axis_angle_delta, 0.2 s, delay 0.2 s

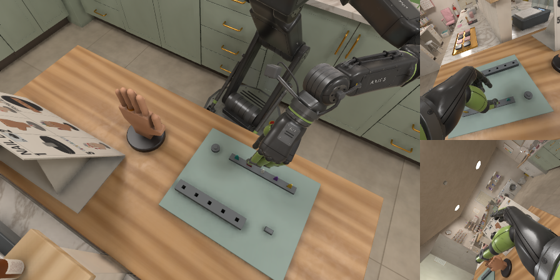R 521 -299 342, 32 93 17, 94 -33 5, 96, tips 15 -12 123, 21 106 124, 4 106 125, -13 107 122, -28 104 102. L 541 362 112, 11 -31 -94, -94 -33 0, 18, tips 15 -24 125, 16 -70 126, 6 -43 74, -10 -40 66, -21 -39 59. Base. Camera 806 459 643, -36 -33 -87, -69 72 1

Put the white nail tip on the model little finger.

right position: 0.0 0.0 0.0; rotation: 0.96 0.28 -0.10 0.1
left position: -1.8 4.2 -4.5; rotation: -0.09 -0.18 0.98 2.1; thumb: 0.0 0.0 0.0; index: 0.0 0.0 0.0; middle: 0.0 0.0 0.0; ring: 0.0 0.0 0.0; little: 0.0 0.0 0.0
base: 0.0 0.0 0.0
